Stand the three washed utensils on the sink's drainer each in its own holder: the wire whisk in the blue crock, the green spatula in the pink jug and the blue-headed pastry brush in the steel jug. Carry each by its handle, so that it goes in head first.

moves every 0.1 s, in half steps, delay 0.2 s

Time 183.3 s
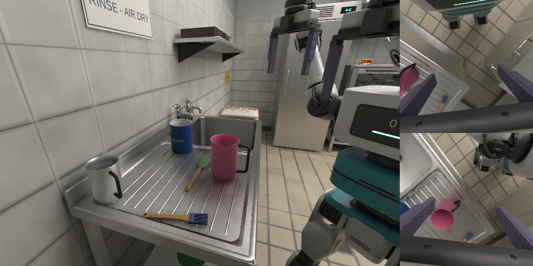C522 R577509413500600500544500410128e618478465 L587520345500600500544500410128e643470297

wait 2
R498500504498504501500
R493500511497512502500
R488498519495520503500
R484498525493526504500
R479500532490534503500
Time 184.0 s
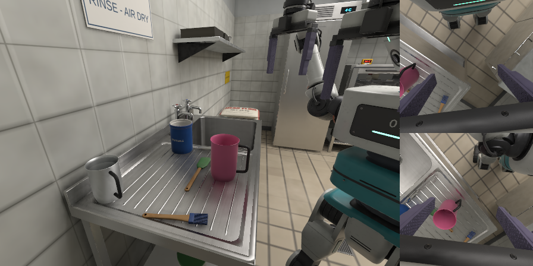C522 R575509416498600497534497406128e618479466 L587520345500600500544500410128e643470297

R475500542488540502500
R472502548486546503500
R471506554485552502500
R468510562484558500500
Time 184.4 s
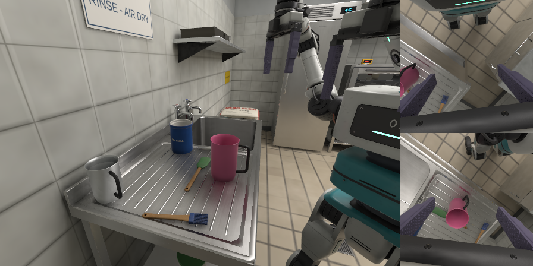C522 R569509425493599488502488401128e621484472 L587520345500600500544500410128e643470297

R465516568481564499500
R464524574479568496500e511548540
R464532578477570492500e507554540
R464540578478572490500e505556536
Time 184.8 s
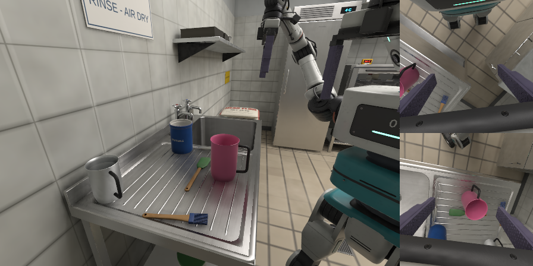C522 R563512438488597478460475412128e624493480 L587520345500600500544500410128e643470297

R463550576476574486500e504558535
R462560575476574482500e498562533
R462572570475574477500e492564530
R459580562478574473500e487564526
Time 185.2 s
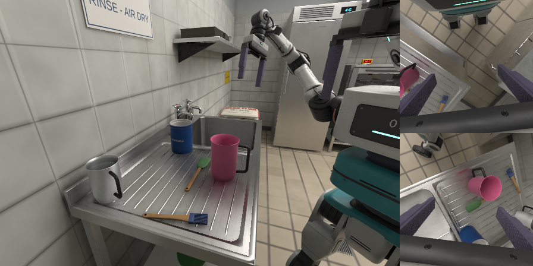C522 R553525457483593466414469460128e624507488 L587520345500600500544500410128e643470297

R459586553479572471500e481564523
R459592544479570468500e474566519
R458598535483568466500e471560514
R458600524486566464500e466558510
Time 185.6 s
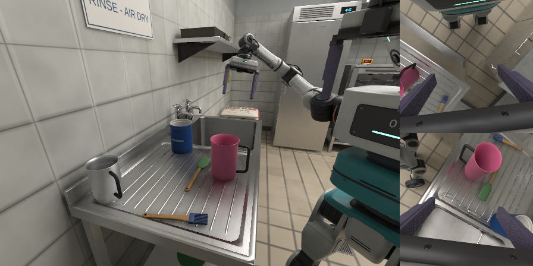C522 R544545468484590459402490516128e620521494 L587520345500600500544500410128e643470297

R457598513490564462500e462556506
R457594506493560463500e457548501
R459590500498558464500e458546499
R460586495502556467500e454538496
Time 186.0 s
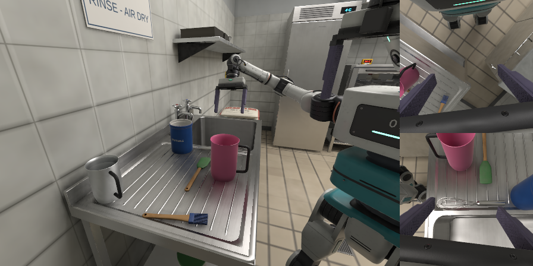C522 R536564471489590458418516554128e612533495 L587520345500600500544500410128e643470297

R460578491505552469500e454530492 Le498500501
R462570490509550472500e453526490 Le499500498
R462560490513548474500e455518486
R466554492515546478500e458512487 Le498504501
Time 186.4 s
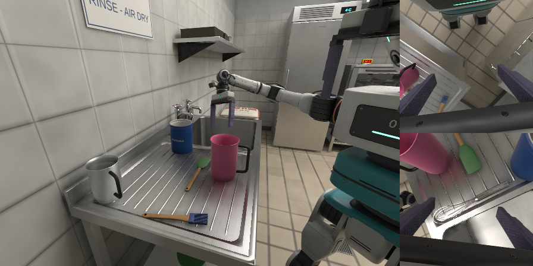C522 R527582469496593464452530582128e602541493 L587520345500600500544500410128e643470297

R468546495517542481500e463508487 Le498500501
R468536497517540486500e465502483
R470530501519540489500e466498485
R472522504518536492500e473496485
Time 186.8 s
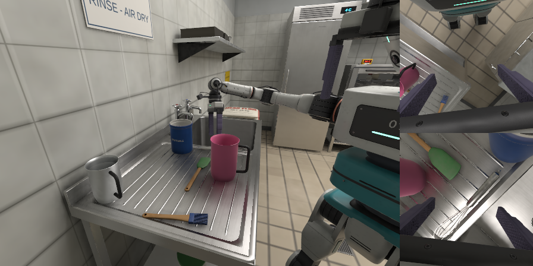C522 R520592468501597476486524596128e593542490 L587520345500600500544500410128e642470297

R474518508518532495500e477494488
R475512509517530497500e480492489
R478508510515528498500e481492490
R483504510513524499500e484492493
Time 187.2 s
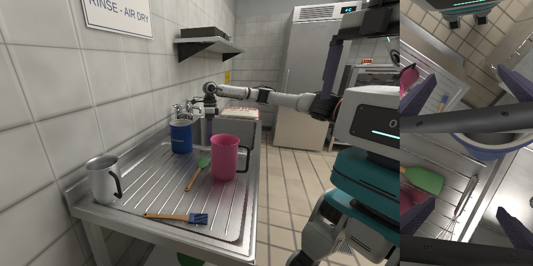C522 R513597470501600490516509598128e587541487 L587520345500600500544500410128e642470297

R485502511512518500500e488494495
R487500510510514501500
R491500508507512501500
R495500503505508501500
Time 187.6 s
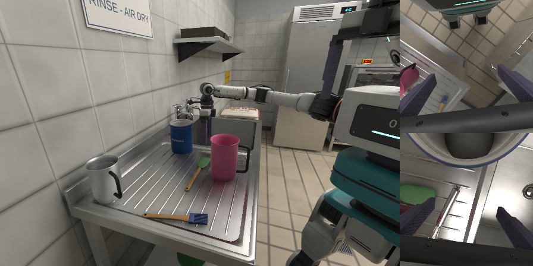C522 R511597472501600498528502596128e584539486 L587520345500600500544500410128e642471297

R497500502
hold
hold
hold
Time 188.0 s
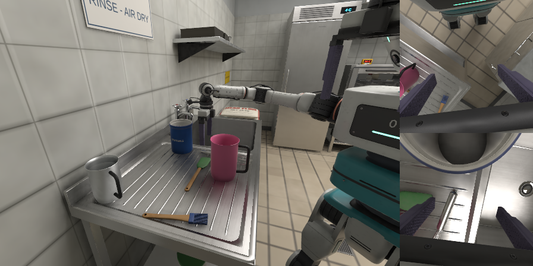C522 R510597472500600500531500595128e583539485 L587520345500600500544500410128e642471297

hold
R504502484500504500460
R507504468500510500460
R506506462500520500460
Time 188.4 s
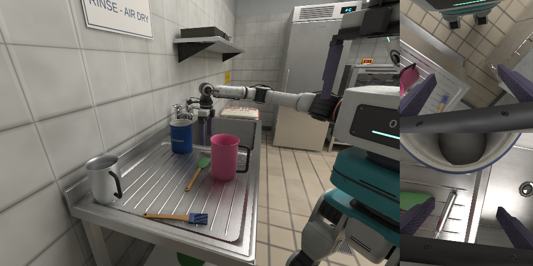C522 R510597471500600500532500595128e583539486 L587520345500600500544500410128e642471297

R506512462500528500500
R506524467499528498500
R505534472497524499460
R502540483498514501460
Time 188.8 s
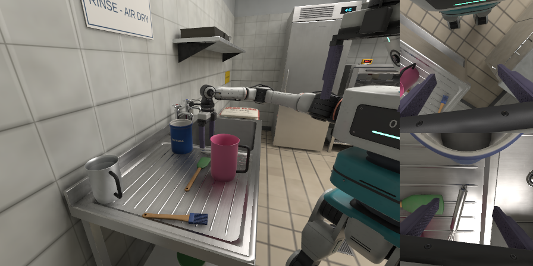C522 R511601462500600500551500586079e583539485 L587520345500600500544500410128e642471297

R501542493500504500469
R501536497500500500500
R502528499
R500522500
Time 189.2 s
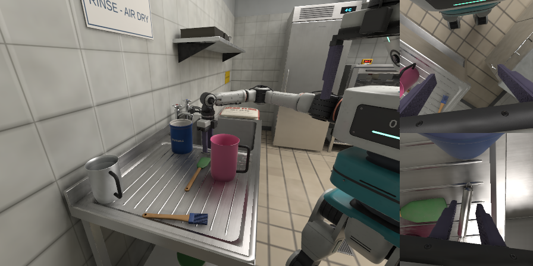C522 R512609460500600500555500584040e582540485 L587520345500600500544500410128e642471297

R500516500
hold
hold
R500500500500500500460
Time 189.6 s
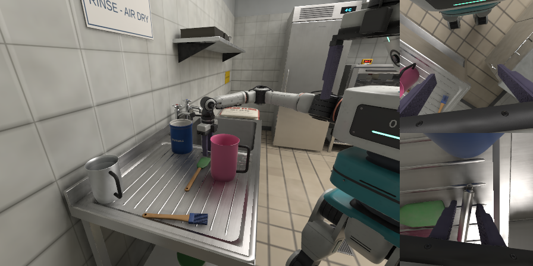C522 R512612460500600500554500584040e582540485 L587520345500600500544500410128e642471297

hold
hold
hold
hold
hold
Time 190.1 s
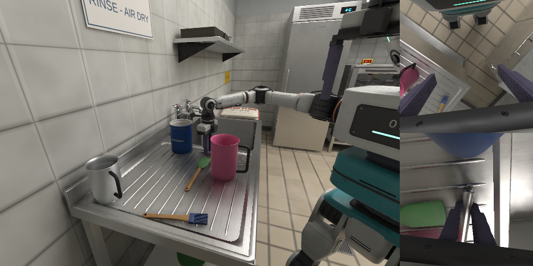C522 R512612460500600500554500584020e582540485 L587520345500600500544500410128e642471297

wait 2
R498470501
R498438501501500502500
R495416503503500505500
R491404505507498508500
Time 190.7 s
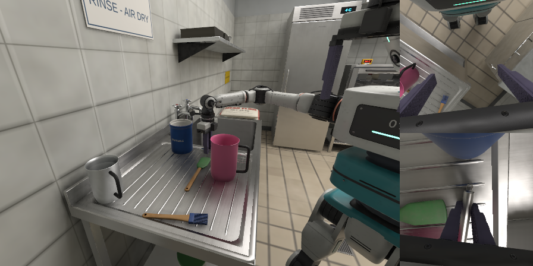C522 R511606460499600500554500584020e583540485 L587520345500600500544500410128e642471297

R486400508510498513500
R482400508513496518500
R476400511515496522500
R471400514516496523500
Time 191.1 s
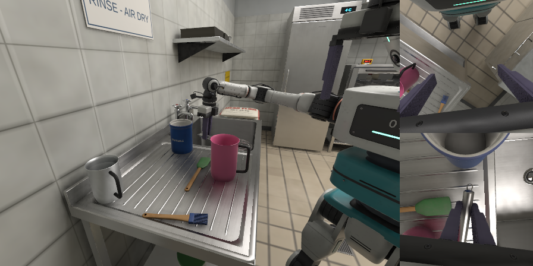C522 R508581462487599508552500585020e583538485 L587520345500600500544500410128e642471297

R468400516514494524500
R463402516515494526500
R460404518516494528500
R454404520516494528500
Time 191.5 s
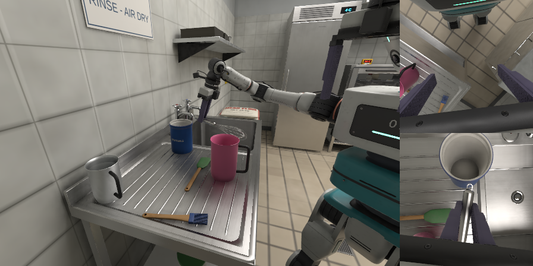C522 R500559466467593518549500587020e580535484 L587520345500600500544500410128e642471297

R447406521516494528500e489476488
R444410523517496530500e492472491
R440414525516496532500e493482492
R438420524516494532500
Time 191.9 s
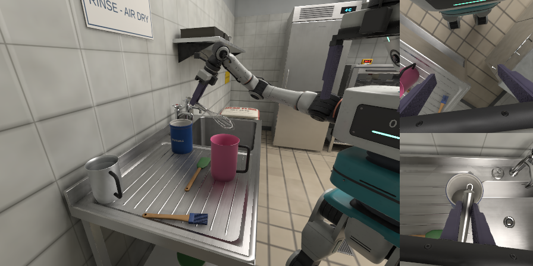C522 R490541470450583526545500589020e578530481 L587520345500600500544500410128e642470297

R434430526515494531500
R434438526514494533500
R436446525514492533500
R438452524514492533500
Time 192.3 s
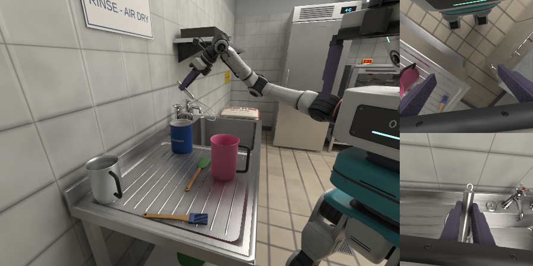C522 R476525476431565531541500591020e576528480 L587520345500600500544500410128e642471297

R439460523513494534500
R443470521512496533500
R450478517510498526500
R461486516508498518500
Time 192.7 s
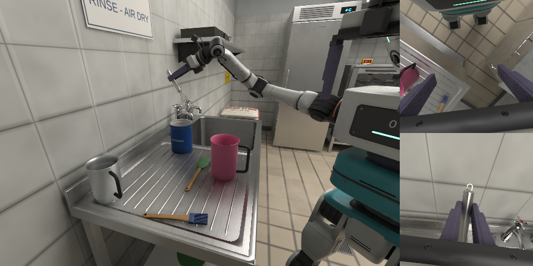C522 R463516481416543534537500593020e577530481 L587520345500600500544500410128e642471297

R479494507503498510500
R495500503
R500500500
hold
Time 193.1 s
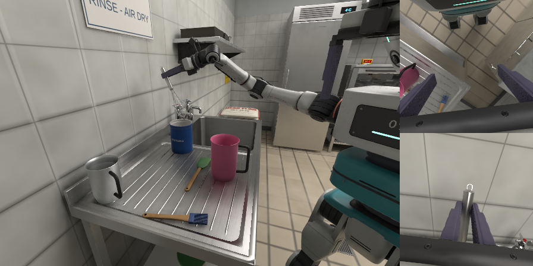C522 R457514483413535534536500593020e576531481 L587520345500600500544500410128e642471297

R500504500
R500528500
R500554500
R500576500
R500590500
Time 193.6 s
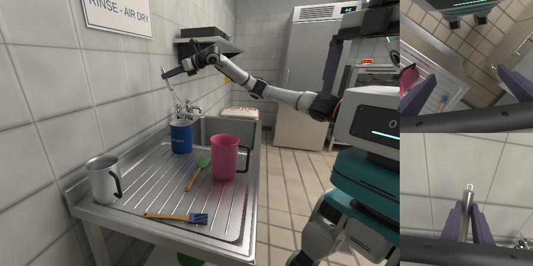C522 R457520483413535534536500593020e578533482 L587520345500600500544500410128e642471297

R500592500500500500500
R500590500
R500582500
R500574500
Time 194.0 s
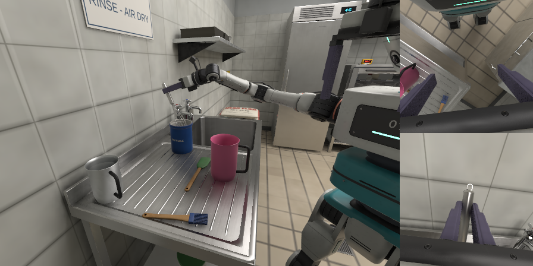C522 R457540483413534535537500593020e583539486 L587520345500600500544500410128e642471297

R502560499
R502548499
R500536500
R500526500500500500527
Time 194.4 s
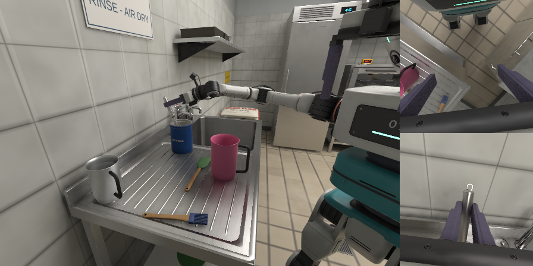C522 R457554483413534534537500593020e586540487 L587520345500600500544500410128e642471297

hold
hold
R501500502
hold
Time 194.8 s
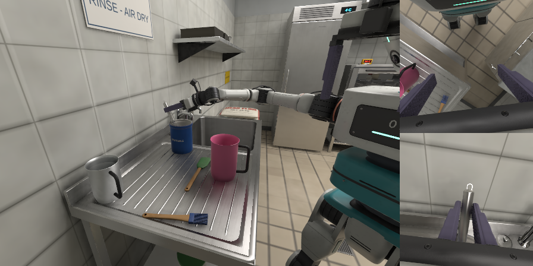C522 R457557483413534534537500593047e586541487 L587520345500600500544500410128e642471297

R500500500
hold
hold
R521488484499500498500
R542476465498500497500
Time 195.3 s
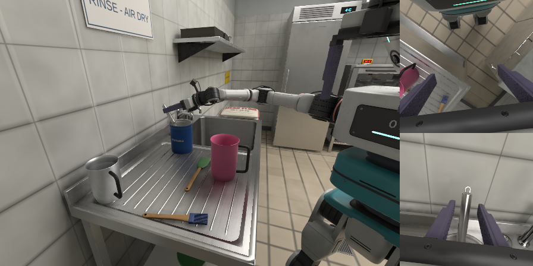C522 R457557483413534534537500593047e586541487 L587520345500600500544500410128e642471297

R549476440496500489500
R545488417495498482500
R533502401492494477500
R523512395491492475500
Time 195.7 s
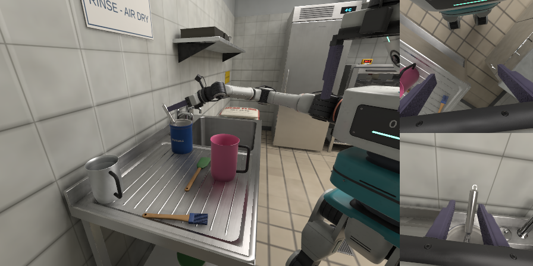C522 R468553468416544532535500594047e587540487 L587520345500600500544500410128e642471297

R514518395492492474500e448470465
R509522394492492474492e445464460
R504524394493492476500e445464456
R502526398494492478500e447466452
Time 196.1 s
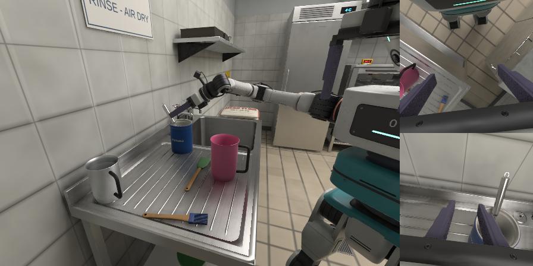C522 R471557444424560524529500596047e576535481 L587520345500600500544500410128e642470297

R500528399494492481500
R497530398494492481500
R495532399495492480500
R493532398495492480500
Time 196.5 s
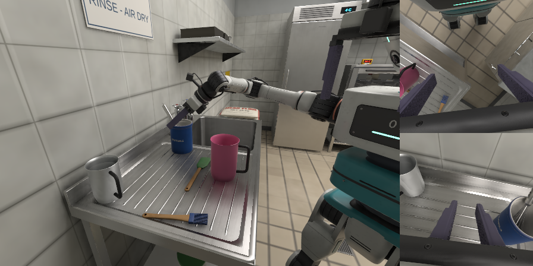C522 R470563422433572517524500597039e565528469 L587520345500600500544500410128e642471297

R493534398494492481500
R494534400494492481500
R493536403495492480500e461488419
R491538404497492479500e463492411
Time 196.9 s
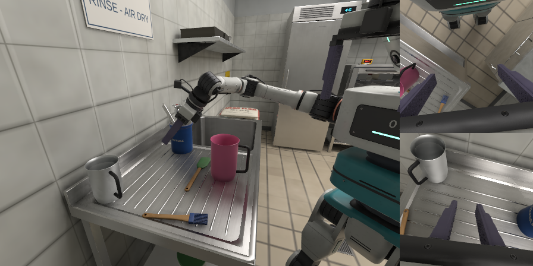C522 R469570402443581511519500598039e554525453 L587520345500600500544500410128e642471297

R491540404495492480500e469498409
R491542404495492480500e472510403
R490542406497492479500e477518391
R490546409498492480500e485524384
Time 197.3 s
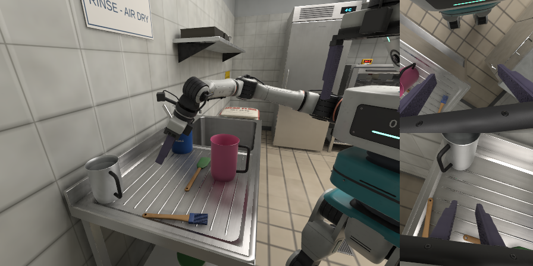C522 R467579381457590506514500599039e547524432 L587520345500600500544500410128e642470297

R489550416498494485500e496524385
R487550425499496489500e507532383
R489548444499498494500e514534407
R493548467499500498500
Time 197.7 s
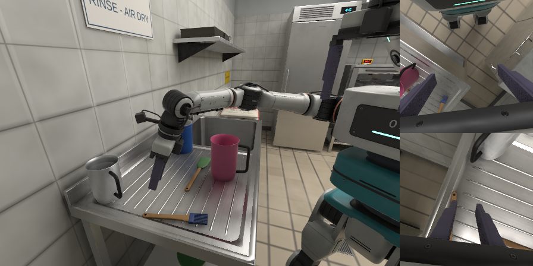C522 R465591361470595503509500600039e546530405 L587520345500600500544500410128e642470297

R494530485
hold
hold
R498500501
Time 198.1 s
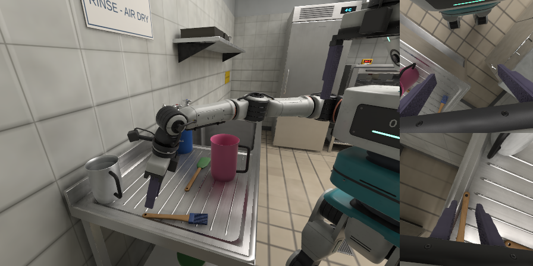C522 R464597357470595503509500600039e547535397 L587520345500600500544500410128e642470297

hold
R500502500
R500522500
R498548501
R498558501
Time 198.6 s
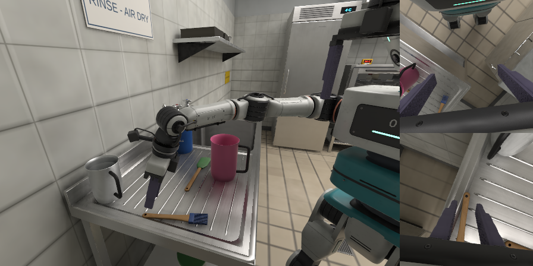C522 R464598358470595503509500600039e547535397 L587520345500600500544500410128e642470297

R500554500
R500544500
R500530500
R500516500
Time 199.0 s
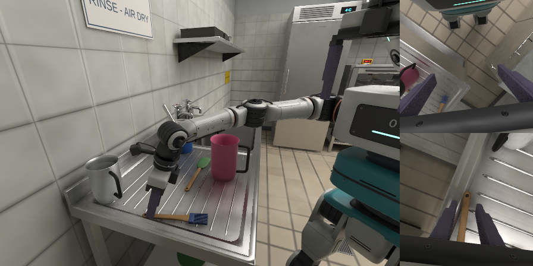C522 R464609358470595503509500600039e547541397 L587520345500600500544500410128e642470297

hold
hold
R500508500500500500462
hold
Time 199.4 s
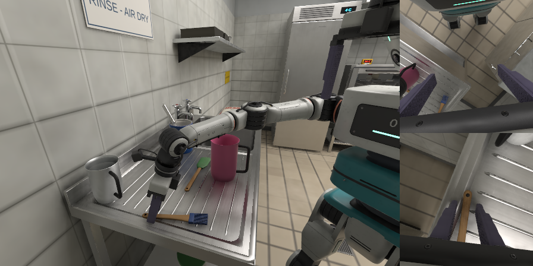C522 R464611358470595502509500600039e547542397 L588520345500600500544500410128e642470297

R500508500502500499500
hold
hold
hold
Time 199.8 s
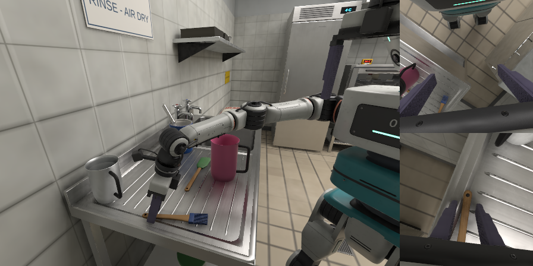C522 R464611357470595502509500600017e547542396 L587520345500600500544500410128e642470297

hold
hold
R499496510
R499482510
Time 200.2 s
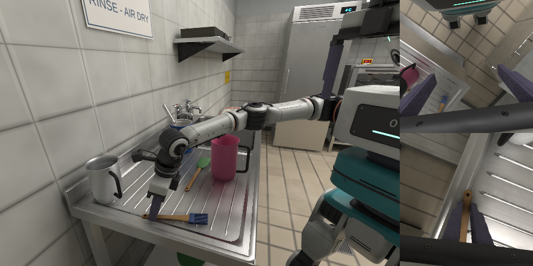C522 R464611357470595502509501600016e547542397 L587520345500600500544500410128e642470297

R499464510
R500448512501500502500
R495424519500494509500
R488402523500490516500
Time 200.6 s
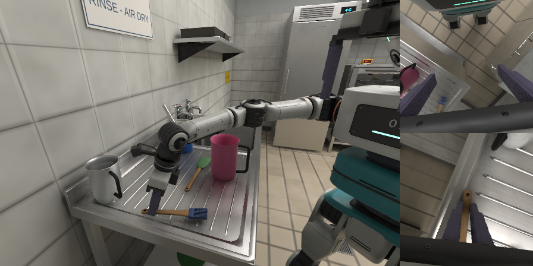C522 R464604359469595503509500600016e546538400 L587520345500600500544500410128e642470297

R481398523499486523500
R476406518500484528500
R473418513499482531500
R469424511498482533500
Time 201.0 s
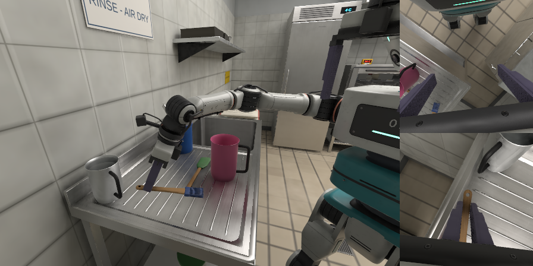C522 R460583364453588499499500600016e545528417 L587520345500600500544500410128e642470297

R467428507498482533500
R467430503495482532500
R464432502495480531500
R464436502494478529500e511490544
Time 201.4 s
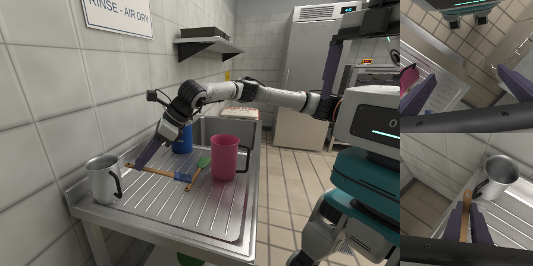C522 R453567365433574490485500599016e546524429 L587520345500600500544500410128e642470297

R466442501492478530500e511496544
R468446500491478528500e510506542
R469450502490476527500e509512541
R469452506490476527500e508518539
